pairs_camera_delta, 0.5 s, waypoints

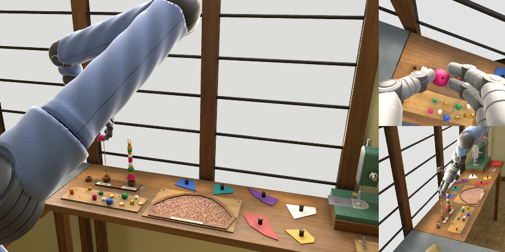R -337 28 1326, 14 70 70, 99 -11 -10, 20, tips 0 -23 177, 15 19 177, -15 21 178. Camera 1493, 1 -94 -33

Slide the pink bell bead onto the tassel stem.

position x=+1 y=+4 z=+16 rotation rx=+0.1 ry=+0.0 rz=+0.0 grip=-15 thumb thumb_x=+0 thumb_y=+2 thumb_z=-1 index index_x=+0 index_y=+0 index_z=+0 middle middle_x=+0 middle_y=-3 middle_z=-1
